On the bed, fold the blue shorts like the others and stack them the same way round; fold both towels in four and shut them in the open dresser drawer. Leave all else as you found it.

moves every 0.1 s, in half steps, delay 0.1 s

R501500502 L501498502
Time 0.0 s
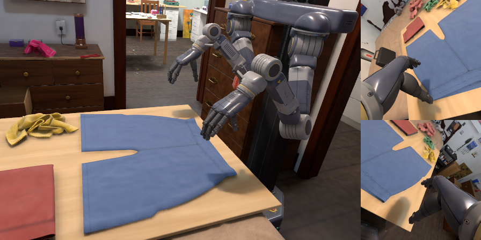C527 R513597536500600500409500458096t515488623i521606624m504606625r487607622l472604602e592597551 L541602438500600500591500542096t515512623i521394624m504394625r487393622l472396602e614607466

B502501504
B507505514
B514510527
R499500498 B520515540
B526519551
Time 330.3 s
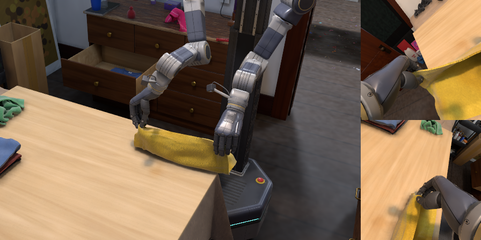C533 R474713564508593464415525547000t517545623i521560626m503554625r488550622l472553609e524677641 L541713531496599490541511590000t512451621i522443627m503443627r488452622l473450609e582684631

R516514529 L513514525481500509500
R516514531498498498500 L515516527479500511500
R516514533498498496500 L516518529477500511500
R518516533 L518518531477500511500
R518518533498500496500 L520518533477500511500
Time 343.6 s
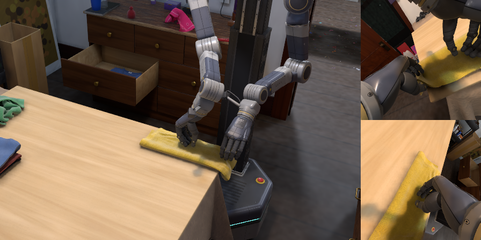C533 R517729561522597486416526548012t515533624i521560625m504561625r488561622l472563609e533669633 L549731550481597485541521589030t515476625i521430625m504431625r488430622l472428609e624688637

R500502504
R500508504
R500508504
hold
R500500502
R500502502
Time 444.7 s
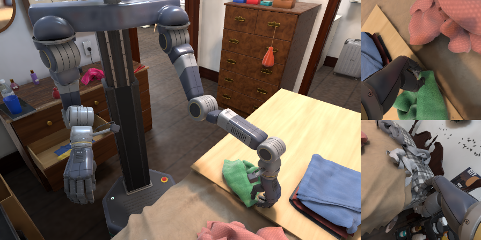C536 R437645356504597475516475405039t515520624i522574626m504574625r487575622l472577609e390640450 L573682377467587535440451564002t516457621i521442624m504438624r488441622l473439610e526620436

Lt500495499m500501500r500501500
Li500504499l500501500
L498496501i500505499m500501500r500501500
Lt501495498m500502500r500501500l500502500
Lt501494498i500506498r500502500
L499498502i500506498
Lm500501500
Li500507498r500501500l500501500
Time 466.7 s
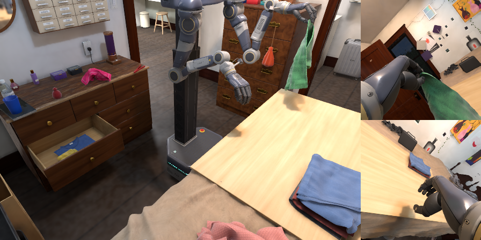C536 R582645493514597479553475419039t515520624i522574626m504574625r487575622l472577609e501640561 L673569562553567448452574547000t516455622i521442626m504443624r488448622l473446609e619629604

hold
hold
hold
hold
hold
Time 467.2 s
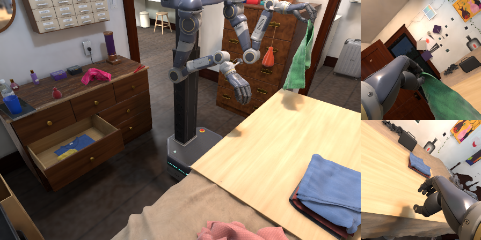C536 R582645493514597479553475419039t515520624i522574626m504574625r487575622l472577609e501640561 L673569562553567448452574547000t516455622i521442626m504443624r488448622l473446609e619629604

hold
hold
hold
hold
hold
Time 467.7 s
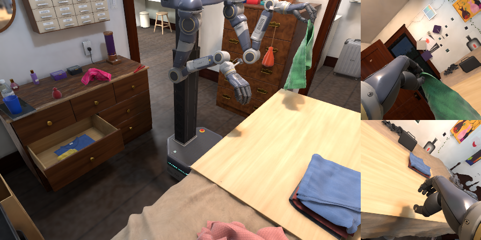C536 R582645493514597479553475419039t515520624i522574626m504574625r487575622l472577609e501640561 L673569562553567448452574547000t516455622i521442626m504443624r488448622l473446609e619629604

hold
hold
hold
hold
hold
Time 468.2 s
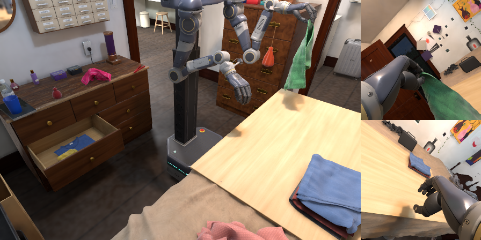C536 R582645493514597479553475419039t515520624i522574626m504574625r487575622l472577609e501640561 L673569562553567448452574547000t516455622i521442626m504443624r488448622l473446609e619629604

hold
hold
hold
hold
hold
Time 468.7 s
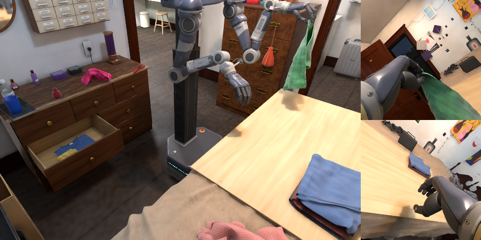C536 R582645493514597479553475419039t515520624i522574626m504574625r487575622l472577609e501640561 L673569562553567448452574547000t516455622i521442626m504443624r488448622l473446609e619629604

hold
hold
hold
hold
hold
hold
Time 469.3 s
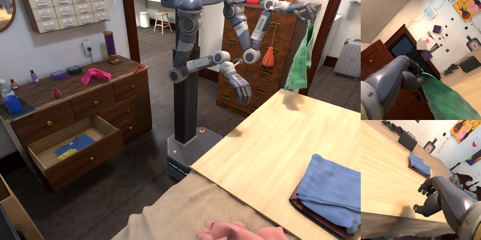C536 R582645493514597479553475419039t515520624i522574626m504574625r487575622l472577609e501640561 L673569562553567448452574547000t516455622i521442626m504443624r488448622l473446609e619629604

hold
hold
hold
hold
hold
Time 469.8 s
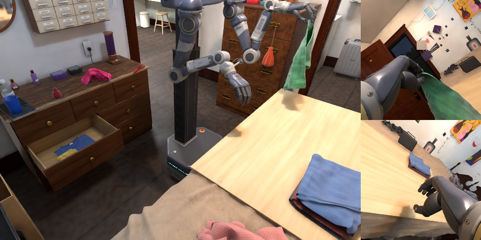C536 R582645493514597479553475419039t515520624i522574626m504574625r487575622l472577609e501640561 L673569562553567448452574547000t516455622i521442626m504443624r488448622l473446609e619629604

hold
hold
hold
hold
hold
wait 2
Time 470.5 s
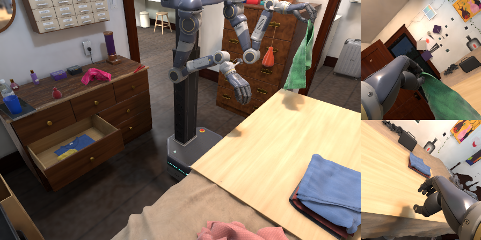C536 R582645493514597479553475419039t515520624i522574626m504574625r487575622l472577609e501640561 L673569562553567448452574547000t516455622i521442626m504443624r488448622l473446609e619629604

hold
hold
R503500503503498497500t500499500 L496498501500504500500
R505500505507498494500i499501500r500501500 L496500501500508500500t501489496i499511496m500503499
R508500506508498492500 L497500503500510500500t501489495i499512496
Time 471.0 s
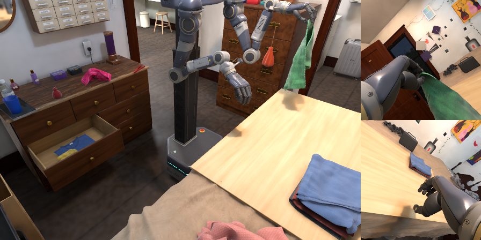C536 R583645494516597481553475419040t515519624i521574626m504574625r487575622l472577609e502640561 L673569562552567447454574548000t516455622i521442626m504443624r488448622l473446609e619629605

R508500508510496491500t500499500m500501500r500501500l500501500 L495500503500510500500t501488495
R510500508510496491500i500501500 L494500502500512500500
R510500508512496489500r500501500l500501500 L494502500500514500500
R513500509513496488500 L496500499500514500500l500501500
R515502509515496488500t501498500i500501500m500501500r500501500l500501500 L494500502502516499500
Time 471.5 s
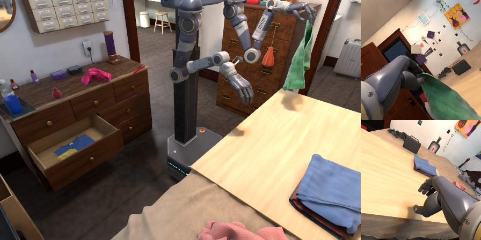C536 R587646496526596493554479419042t514519624i521575626m504575626r487576622l472578609e503640561 L672569562545567441460574553000t516455622i521442626m504443624r488448622l473446609e621628606

R515502511515494486500 L492500502502518499500
R515500511514494484500i500502500m500502500r500501500l500502500 L494502502500518500500
R516502512517494485500r500501500 L494502500500518500500
R518502512519494485500t500499501r500502500 L492502500500520500500
R520502511518494483500t500499501 L492502502500522500500
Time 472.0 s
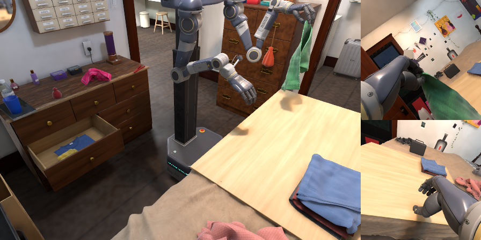C536 R592646500539592510556485419046t515517624i521577626m504577626r487578622l472580609e505641561 L670570561534568435470574560000t516455622i521442626m504444624r488448622l473447609e624627607

R520504511520494482500t500499500i500501500m500501500l500501500 L494500500502522499500
R520504513520492482500r500501500 L494500500502522501500
R520504513520492480500t500498500i500502500m500502500r500501500l500502500 L492502500501522502500
R522504513520494480500r500501500 L492502500500522500500
R522504515520494482500t500498500i500502500r500502500 L492502500500522500500
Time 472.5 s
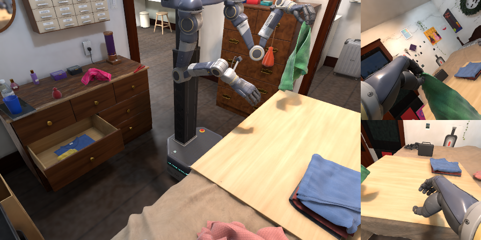C536 R599647504553580529559490420050t515514625i521579626m504579626r487579622l472582610e507641561 L668571561519568430483573566000t516455622i521442626m504444624r488448622l473447609e628625608

R522506515520492482500 L492502500502524499500
R522506513520492482500t500499500m500501500l500501500 L494502500502524499500
R520504513520494480500r500501500 L493502498500522500500
R520504513520494480500t500499500i500501500m500502500r500501500l500502500 L491502498501522502500
R520506513520492482500 L492500500502522499500
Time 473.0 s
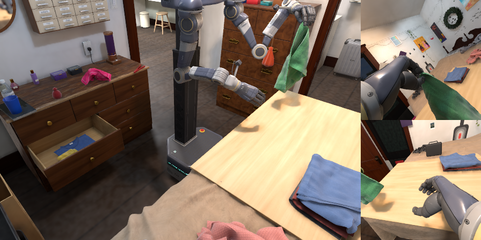C536 R605648508562564546563494423052t515513625i521580626m504580626r487581622l472583610e509641561 L666572560505569428497572569000t516455622i521442626m504444624r488448622l473447609e631623608

R522504513520492482500t500498500i500502500r500502500 L492500500502522499500e516490506
R520504513520494482500r500501500 L493502498500522500500e517494516
R520506513519494485500m500501500r500501500l501501500 L493502498500520500500e516496523
R520506513517494485500r500501500 L494500500500518500500e516494523
R518504512517494485500t500499500i500501500m501501500l500501500 L494500500500518500500e516492523
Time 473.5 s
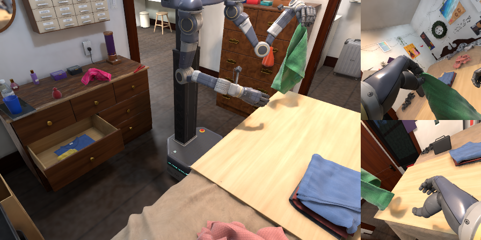C536 R613649512567541561568498427056t515511625i521582626m503582626r487583622l473585610e512642560 L664573559489570429512572569000t516455622i521442626m504444624r488448622l473447609e636620612

R516504512515494486500 L493502498500518500500
R515504511513496486500t500499500i500501500m500501500r500501500l500501500 L493502498500516500500e513492511
R515504511513496488500 L493500498502514499500
R513502509514496490500t500499500i500501500m500501500r500501500 L494500500502514499500e513490511
R512502507512496491500 L494500500500514500500
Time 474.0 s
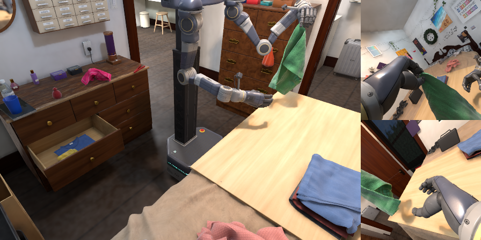C536 R617650515568526569571499430058t515510625i521583626m504583626r487584622l472586609e514642558 L662573559479570432522571567000t516455622i521442626m504444624r488448622l473447609e639618615

R510504508510496491500m500501500r500501500 L494500502501512502500e509494512
R508502508508498492500 L494500500500510500500
R508500506506498492500 L496500499500508500500e509496510
R503500503505498495500 Le506496509
hold
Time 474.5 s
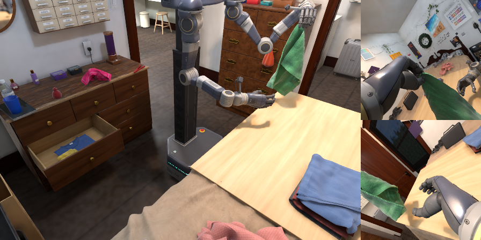C536 R620650517568514572573500432059t515510625i521584626m504584626r487585622l472586610e517642557 L661574558472571435528571565000t516455622i521442626m504444624r488448622l473447609e641617618

hold
hold
hold
hold
L496498499
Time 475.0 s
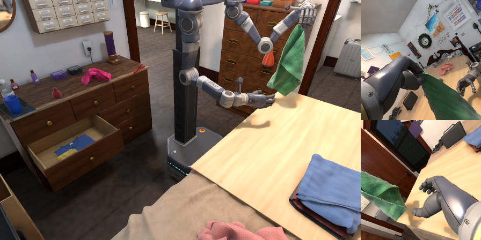C536 R620650517568514572573500432059t515510625i521584626m504584626r487585622l472586610e517642557 L661574559472570435528571565000t516455622i521442626m504444624r488448622l473447609e641617618

hold
hold
hold
hold
hold
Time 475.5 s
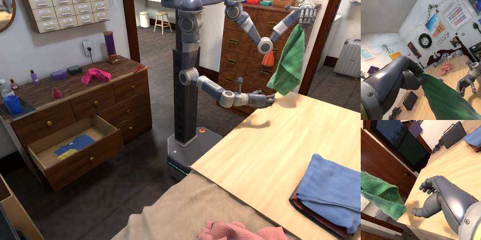C536 R620650517568514572573500432059t515510625i521584626m504584626r487585622l472586609e517642557 L661574558472570435527571565000t516455622i521442626m504444624r488448622l473447609e641617618

hold
hold
hold
hold
hold
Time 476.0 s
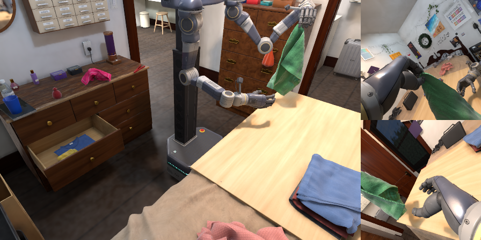C536 R620650517568514572573500432059t515510625i521584626m504584626r487585622l472586609e517642557 L661574558472570435527571565000t516455622i521442626m504444624r488448622l473447609e641617618

hold
hold
hold
hold
hold
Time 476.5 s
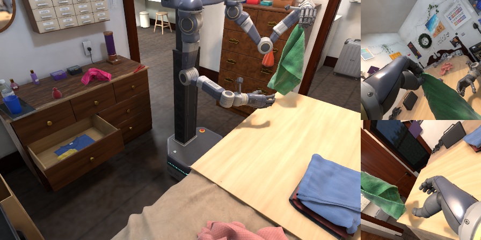C536 R620650517568514572573500432059t515510625i521584626m504584626r487585622l472586609e517642557 L661574558472570435527571565000t516455622i521442626m504444624r488448622l473447609e641617618

hold
hold
hold
hold
hold
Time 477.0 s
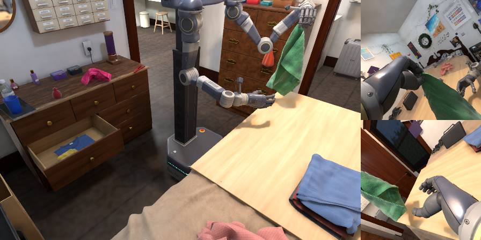C536 R620650517568514572573500432059t515510625i521584626m504584626r487585622l472586610e517642557 L661574558472570435527571565000t516455622i521442626m504444624r488448622l473447609e641617618

hold
hold
hold
hold
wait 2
R515502511503492497500r500499500
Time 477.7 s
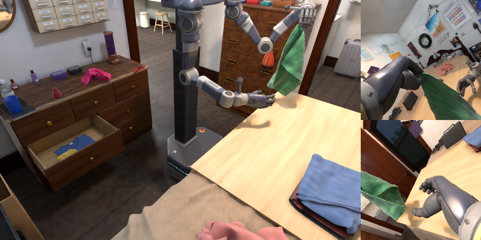C536 R620650517568514572573500432059t515510625i521584626m504584626r487585622l472586609e517642557 L661574558472570435527571565000t516455622i521442626m504444624r488448622l473447609e641617618

R530504521509486496500l500499500
R535504524511484495500t500505500i500498500m500498500
R533506524509484494500t500501500i500499500r500499500l500499500
R531504523509484494500t500505500i500497500m500498500
R527502524511482493500t500499500i500501500r500498500l500499500
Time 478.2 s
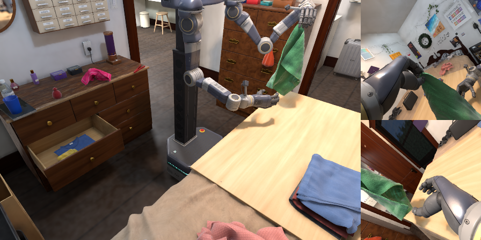C536 R628651522558505581581501442055t515512625i521582626m504582626r487584622l473585610e527642553 L661574558472570435527571565000t516455622i521442626m504444624r488448622l473447609e641617618

R524502523511482493500t500499500i500499500
R523504523509484494500t500500499l500499500
R520502522509484496500t500500499m500499500
R520502522511484495500r500499500l500499500
R520502520511484493500t500500501i500499500m500499500
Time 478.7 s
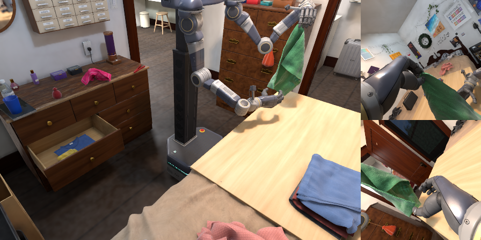C536 R635652529544493590590501456054t515513624i521581626m504581626r487582622l473584610e537639548 L661574558472570435527571565000t516455622i521442626m504444624r488448622l473447609e641617618

R516502521509484494500t500501501i500500499r500498500l500498500
R512500522507488496500t500506500i500497500m500498500
R508498525504494499500t500503500i500497500m500497500r500497500
R503496528502494499500t500505499i500497500r500498500l500499500
R498496532504494499500t500501500i500498500m500497500r500498500l500499500
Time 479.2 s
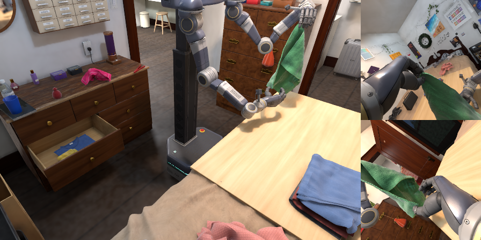C536 R638652534533485593594500466048t515516624i521579625m504579626r487580622l473581610e542637545 L661574558472570435527571565000t516455622i521442626m504444624r488448622l473447609e641617618

R496496532504496499500t500505500i500497500l500498500
R494496531504496499500t499500500i500498500m500498500r500498500
R492496527504494499500t500504500i500497500m500498500l500498500
R492496525504494499500t500499500i500499500m500499500r500497500l500498500
R492498519504494499500t500505500i500497500m500498500l500498500
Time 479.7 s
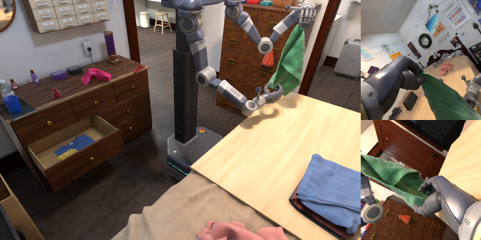C536 R637651543528481594596501472040t515520624i521575625m504575626r487577622l473579610e540638548 L661574558472570435527571565000t516455622i521442626m504444624r488448622l473447609e641617618

R493498514t500499500i501500500m500499500
R496498507501498498500
Ri500501500
hold
R498498499t500503500i500497500m500497500r500497500l500498500
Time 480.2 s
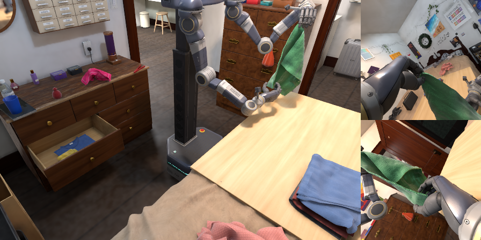C536 R637651546525479595597500474040t515520624i521574625m504574626r487575622l472577610e540638549 L661574558472570435527571565000t516455622i521442626m504444624r488448622l473447609e641617618

Rt500505499m500498499l500496500
Rt500502500m500498500l500498500
Rt500505499i500497499m500498499l500498500
Rt500501500i500497500m500497500r500497500l500498500
Rt500502500i500499500m500499500l500497500
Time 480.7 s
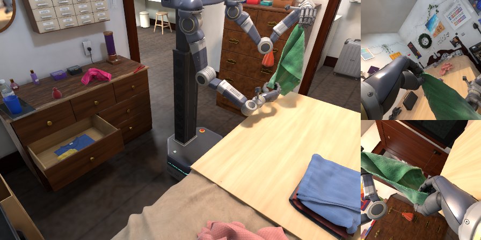C536 R637651546525479595597500474030t515525624i521570625m504571625r487571622l472574610e540638549 L661574558472570435527571565000t516455622i521442626m504444624r488448622l473447609e641617618

Rt501507499i499496500m500499500
Rt500501500i500499500
Rt500506499i500496499m500497500
Rt500499500i500499500m500500501
Rt500505499i500497500m500499500r500497500l500496500
Rt500497501i500502501
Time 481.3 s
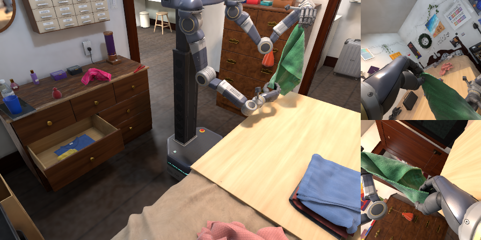C536 R637651546525479595597500474023t515530623i521566625m504569625r487568622l472571610e540638549 L661574558472570435527571565000t516455622i521442626m504444624r488448622l473447609e641617618

Rt500504500i500498500m500498500
Rt500498501i500500501m500497500
Rt500503500i500497500m500499500
Rt500497501i500501500m500498500
Rt500501500i500497499m500496500r500497500l500497500
Rt500502500i500497500m500499500
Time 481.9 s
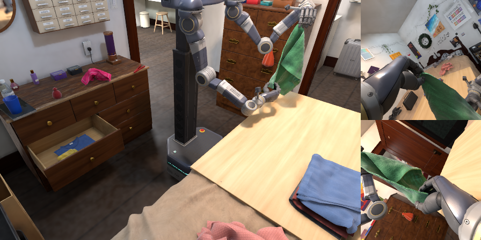C536 R637651546525479595597500474020t515530624i521564625m504565625r487566622l472567610e540638549 L661574558472570435527571565000t516455622i521442626m504444624r488448622l473447609e641617618

Rt500501500i500498500m500498500
Rt500505499i500498500r500499500
Rt499501500i500497500m500497500r500497500l500497500
Rt500501500i500498500m500499500r500497500
Rt501507498i500495498m500498499r500494500l500495500
Rt500499500i500499500m500499500r500496500
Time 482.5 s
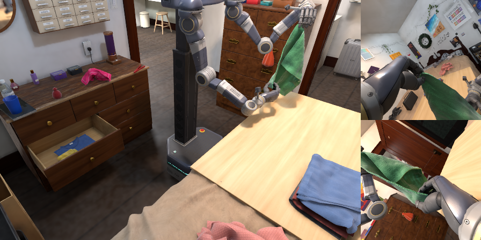C536 R637651546525479595597500474013t515533624i521560625m504562625r487561622l472562610e540638549 L661574558472570435527571565000t516455622i521442626m504444624r488448622l473447609e641617618

Rt500505498i500497499m500498499r500496500l500496500
Rt501510497i499495498m500497499
Rt501514495i499492497m500496498
Rm500497499
Rr500499500
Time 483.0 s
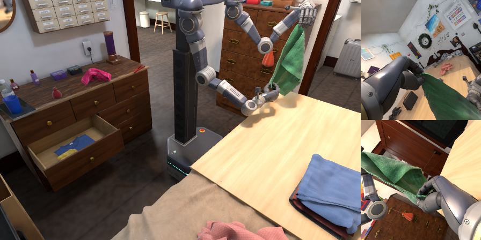C536 R637651546525479595597500474002t516540622i520556624m504559624r487556622l472558610e540638549 L661574558472570435527571565000t516455622i521442626m504444624r488448622l473447609e641617618

hold
Rt501510496i500493498m500497499r500499500l501499500
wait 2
Rr500499500
Rl500499500
hold
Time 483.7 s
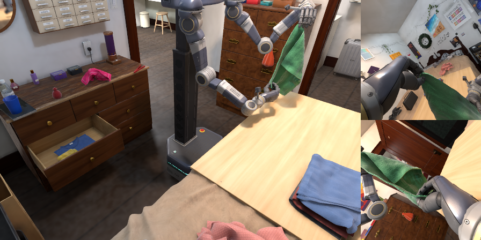C536 R637651546525479595597500474002t515540622i521555624m504559624r487554622l473556610e540638549 L661574558472570435527571565000t516455622i521442626m504444624r488448622l473447609e641617618

hold
hold
hold
R492492494496502501500 L496498499500498500500
R486486487492504502500 L496498499501494502500
R483482482492504502500 L494498500501492504500
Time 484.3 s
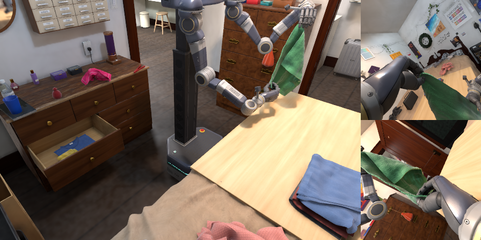C536 R636649544527482595596500473002t515541622i521556624m504559624r487554622l473556610e538639549 L661574558473570434526571566000t516455622i521442626m504444624r488448622l473447609e641617618

R482482480490504503500 L494498500501492504500
R482480478491506504500 L496498499503492503500
R479478476491508504500 L496500499503492505500
R477476475488508503500 L494500500502490506500
R476474473486508504500 L494500500502488506500
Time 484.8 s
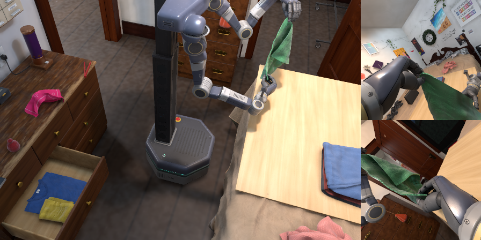C548 R627771583487493599599501513002t515541622i521556624m504559624r487554622l473556610e534767550 L645701614508570429484571569000t516455622i521442626m504444624r488448622l473447609e598746659

R491474465484508497500m500496499 L495500497499488506500
R491474463484508497500 L495500497498488508500
R490474461484508497500t501511496 L495502497498486508500
R490472461484510499500 L493502496500486508500
R490472461482510498500i500492498 L493502496500486508500
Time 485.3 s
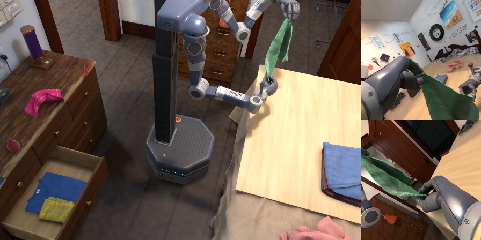C548 R625765573496508600600500504001t515541622i521556624m504558624r487554622l473556610e529768549 L644701613511571430470570565000t516455622i521442626m504444624r488448622l473447609e595749658

R490472461480510496500r500499500 L493502494498486508500
R490474461480510496500l500499500 L493504494498484508500
R490474461480510498500t501512496i499492497m500496499 L493504494500484508500
R490474461480512498500 L493506494500484510500
R490474461480512496500m500495499r500499500 L493508494498484510500
